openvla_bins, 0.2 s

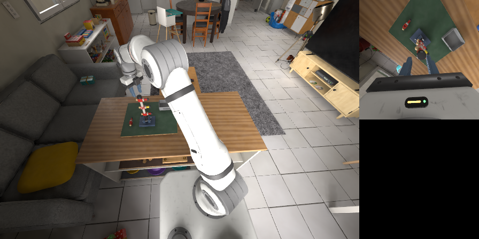R -254 -159 760, -1 61 79, 57 -65 50, 38. Base. Camera 1580, 0 -60 -80

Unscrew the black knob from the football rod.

129 129 131 128 112 107 88 128 128 128
